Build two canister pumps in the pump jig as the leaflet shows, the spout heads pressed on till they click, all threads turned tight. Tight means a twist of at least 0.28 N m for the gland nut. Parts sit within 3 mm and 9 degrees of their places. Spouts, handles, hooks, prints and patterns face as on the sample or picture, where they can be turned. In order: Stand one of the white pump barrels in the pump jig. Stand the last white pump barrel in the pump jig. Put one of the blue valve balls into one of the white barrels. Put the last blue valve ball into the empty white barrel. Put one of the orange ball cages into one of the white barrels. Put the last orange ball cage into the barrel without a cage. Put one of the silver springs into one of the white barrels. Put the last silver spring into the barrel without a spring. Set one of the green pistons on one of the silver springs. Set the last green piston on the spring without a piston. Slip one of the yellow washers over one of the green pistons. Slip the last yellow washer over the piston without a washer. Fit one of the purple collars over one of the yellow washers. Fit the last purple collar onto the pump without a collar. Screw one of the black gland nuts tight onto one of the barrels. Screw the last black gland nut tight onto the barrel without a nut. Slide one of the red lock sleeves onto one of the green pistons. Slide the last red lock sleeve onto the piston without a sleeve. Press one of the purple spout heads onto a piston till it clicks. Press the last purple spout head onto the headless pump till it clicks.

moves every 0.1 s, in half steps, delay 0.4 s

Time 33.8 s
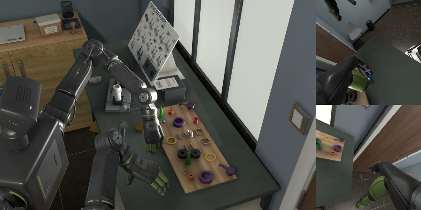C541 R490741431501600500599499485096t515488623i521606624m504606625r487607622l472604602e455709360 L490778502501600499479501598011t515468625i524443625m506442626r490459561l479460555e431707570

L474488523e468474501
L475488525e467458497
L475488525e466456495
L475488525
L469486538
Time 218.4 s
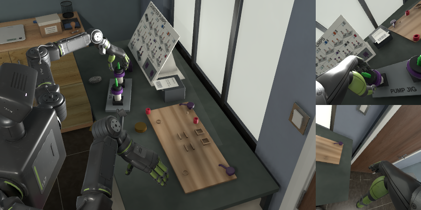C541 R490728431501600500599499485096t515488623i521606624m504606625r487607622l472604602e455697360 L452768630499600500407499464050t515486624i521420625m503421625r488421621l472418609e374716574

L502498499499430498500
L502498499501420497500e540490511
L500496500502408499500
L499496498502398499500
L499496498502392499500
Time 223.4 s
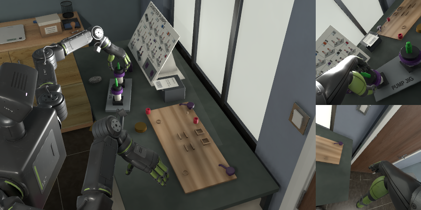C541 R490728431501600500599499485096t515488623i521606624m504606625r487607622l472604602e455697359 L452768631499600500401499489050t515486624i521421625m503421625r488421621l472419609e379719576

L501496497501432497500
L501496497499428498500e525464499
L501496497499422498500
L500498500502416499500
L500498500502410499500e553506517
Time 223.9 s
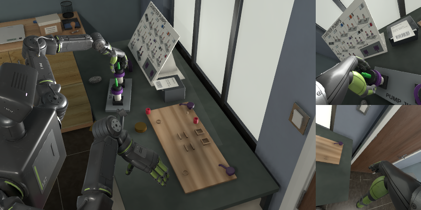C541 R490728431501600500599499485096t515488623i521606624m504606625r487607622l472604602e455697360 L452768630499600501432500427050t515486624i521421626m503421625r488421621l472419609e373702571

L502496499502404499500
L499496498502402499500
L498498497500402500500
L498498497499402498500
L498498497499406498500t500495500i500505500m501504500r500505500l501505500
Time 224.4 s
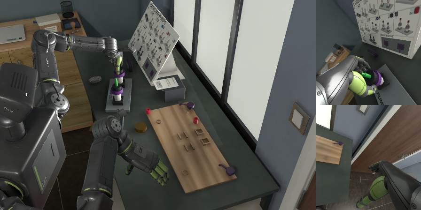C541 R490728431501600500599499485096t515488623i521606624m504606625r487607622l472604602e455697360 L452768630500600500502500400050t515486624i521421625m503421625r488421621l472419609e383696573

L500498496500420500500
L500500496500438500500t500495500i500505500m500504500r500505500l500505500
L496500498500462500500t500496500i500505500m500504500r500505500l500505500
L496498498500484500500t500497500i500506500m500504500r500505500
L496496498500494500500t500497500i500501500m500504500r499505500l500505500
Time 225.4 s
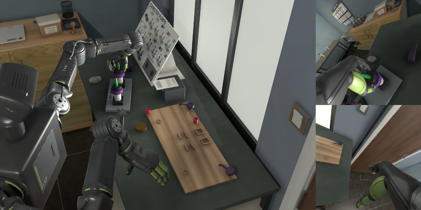C541 R490728431501600500599499485096t515488623i521606624m504606625r487607622l472604602e455697359 L452768630500600500592500461038t515480624i521427626m504428625r487431622l472429609e411712579

L498498497498608501500t500485497i500510498m500503499
L499498498499606498500t500484497i499512498m500504499
L497498499499600498500
L499498498500592500500e450492484
L499498498500580500500
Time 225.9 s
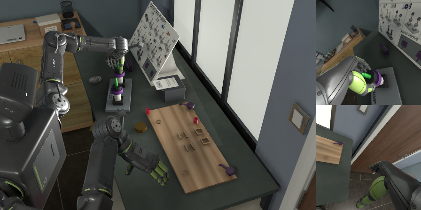C541 R490728431501600500599499485096t515488623i521606624m504606625r487607622l472604602e455697359 L452768630499600500528500404036t516478624i521428625m504428625r487434621l472431609e393700576

L498500501500570500500
L498500501497566499500
L499500498498568501500
L499500498498570501500
L499500498500570500500
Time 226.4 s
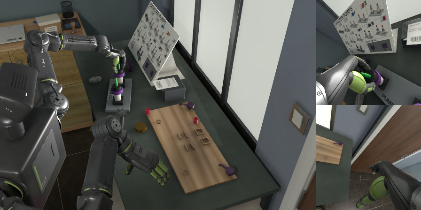C541 R490728431501600500599499485096t515488623i521606624m504606625r487607622l472604602e455697360 L452768630500600500445500416035t516478624i521427626m504428625r487434621l472431609e377696571

L499502498500574500500
L499502498499586503500
L499502498499590503500
L499502498501586502500
L499502498501580502500
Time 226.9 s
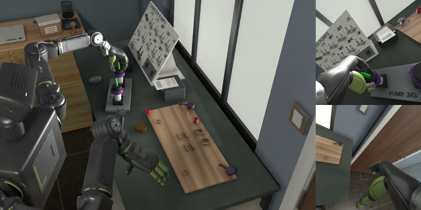C541 R490728431501600500599499485096t515488623i521606624m504606625r487607622l472604602e455697360 L452768630501600500406501466035t516478624i520427626m504428625r487434621l472431609e373711573

L499500498499566503500t499490498i500508499m500502500
L500500496499538503500t500498500i500502500m500501500
Lt500502500i500499500m500498500r500498500l500498500
Lt500503500i500496500m500496500r500496500l500496500
L496500498t500506500i500493500m500493500r500491500l500491500
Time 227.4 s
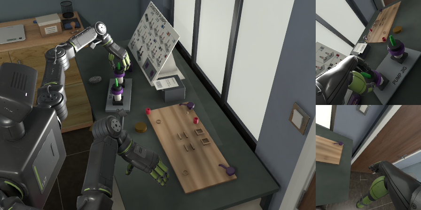C541 R490728431501600500599499485096t515488623i521606624m504606625r487607622l472604602e455697360 L452768631501600501409501542035t516478624i520428626m504429625r487434621l472431609e392721579

Lt500506500r500488500l500489500
Lt499504500r500491500
Li500500499
L498496497500484500500
L497498499500454500500
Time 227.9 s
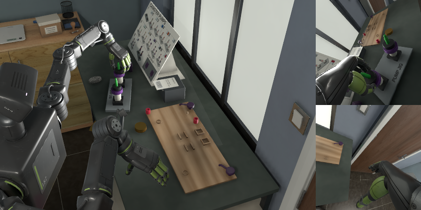C541 R490728431501600500599499485096t515488623i521606624m504606625r487607622l472604602e455697360 L452769630500600500414500551046t516483625i521422626m504423625r487427622l472425609e400720580

L494496499502434499500t500499500
L495496496502422499500
L498494497502412499500
L499496498502410499500
L501496497501418497500
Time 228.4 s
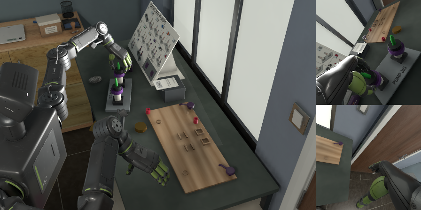C541 R490728431501600500599499485096t515488623i521606624m504606625r487607622l472604602e455697359 L452769631499600500405499531050t515486624i521421625m504421625r487420622l472419609e393721579

L502496496501426497500
L502496499501430497500
L502496499501434497500
L501496497502434499500
L501496497500432500500e537456499
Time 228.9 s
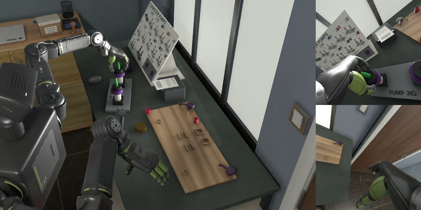C541 R490728431501600500599499485096t515488623i521606624m504606625r487607622l472604602e455697360 L452768630499600500411500455049t515485624i521421625m504421625r487420622l472419609e373712573

L501496497499426498500
L500496500501420497500
L500498500502414499500
L500498500502404499500
L499496498502394499500
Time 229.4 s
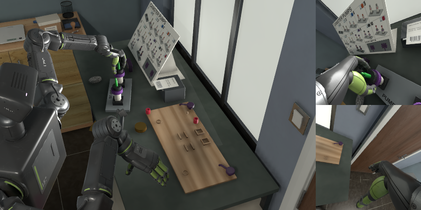C541 R490728431501600500599499485096t515488623i521606624m504606625r487607622l472604602e455697360 L452768630499600500455500411049t515485624i521421625m504421625r487420622l472419609e378694571

L501498497501390497500
L500500496499400498500
L498498497498418501500
L496498498500442500500
L497498495500468500500
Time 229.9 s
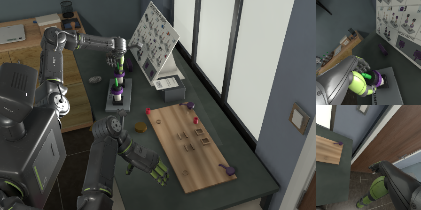C541 R490728431501600500599499485096t515488623i521606624m504606625r487607622l472604602e455697360 L452768630500600501542500409049t515485624i521421625m504421625r487420622l472419609e393695575

L497498495500486500500t500495500i500505500m500505500r500505500l500504500
hold
L497498499500498500500t500495500m500505500r500505500l500504500
Lt500496500i500504500m500505500r500505500l500505500
Lt500496500i500504500m500505500r500505500
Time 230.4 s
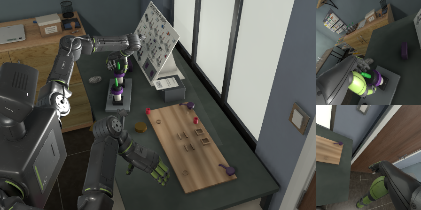C541 R490728431501600500599499485096t515488623i521606624m504606625r487607622l472604602e455697360 L452768630500600500584500446049t515485624i521421625m504421625r487421622l472419609e408706578

Lt500501500i500499500m500505500r500505500l500505500
L499496498500518500500t500495499i500502500m500501500r500504500l500505500
L499498498500552500500t502477494i500511498m501504498e460472496
L496498498499578498500t502467489i500516496m501507497
L496498498499586498500t502470490i500517496
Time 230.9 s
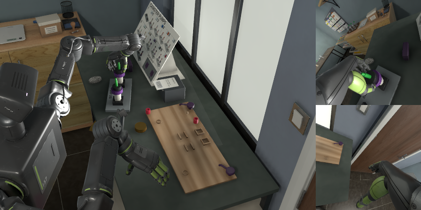C541 R490728431501600500599499485096t515488623i521606624m504606625r487607622l472604602e455697360 L452768630500600500585500448037t515480625i521427625m504429625r487429622l472426609e408707578

L496498498500588500500t502470490i499519495m500510497r500501500l500501500
L499498498500588500500t502469490i499521495m500512497
L499500498498586501500t503465487i499523494m501513496
L499500498498588501500t503461484i500525493m501513496
L499500498500572500500
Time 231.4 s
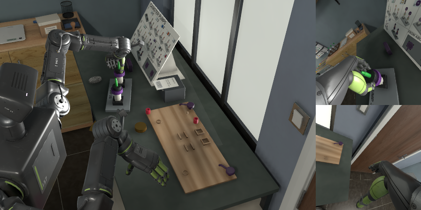C541 R490728431501600500599499485096t515488623i521606624m504606625r487607622l472604602e455697360 L452769630500600500541500409034t516476624i521426625m504429625r487432622l472431609e397698576

L500500500502536499500
hold
hold
L501502497498530501500
L500504496498560501500
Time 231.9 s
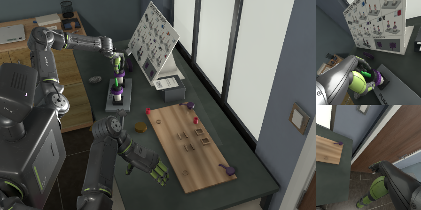C541 R490728431501600500599499485096t515488623i521606624m504606625r487607622l472604602e455697360 L452769630500600500470500405033t515476624i522426625m504429625r487433622l472432609e382692571

L496504498500548500500
L499502498500520500500
hold
hold
L501504497498526501500
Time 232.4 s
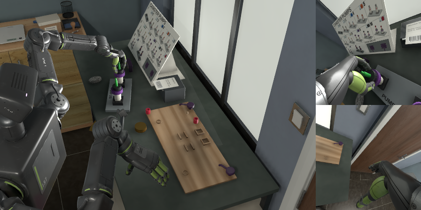C541 R490728431501600500599499485096t515488623i521606624m504606625r487607622l472604602e455697360 L452769630500600501445500417033t515476624i523426625m504429625r487433622l472432609e378693571

L498504497497554502500
L498504497498550501500
L500504496498528501500t505462484m501514495
hold
hold
